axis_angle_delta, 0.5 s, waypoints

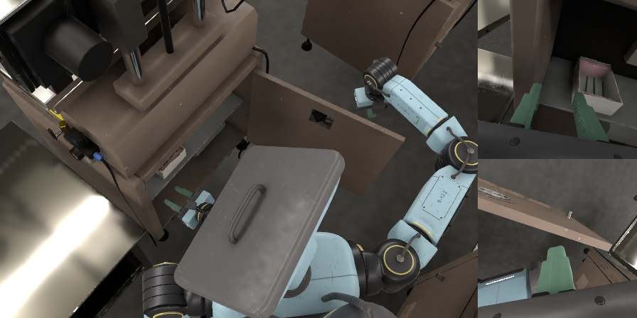R 513 -378 730, -2 -16 -99, 0 -99 16, 0. L 376 241 557, 61 70 -37, 76 -65 1, 42. Camera -146 138 1995, 40 -7 -91, -12 -99 3

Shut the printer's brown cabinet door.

right position: 0.9 -9.2 -6.2; rotation: -0.86 -0.51 -0.09 3.9; gripper: 0.0
left position: -6.9 4.4 9.8; rotation: 0.68 -0.43 0.59 8.3
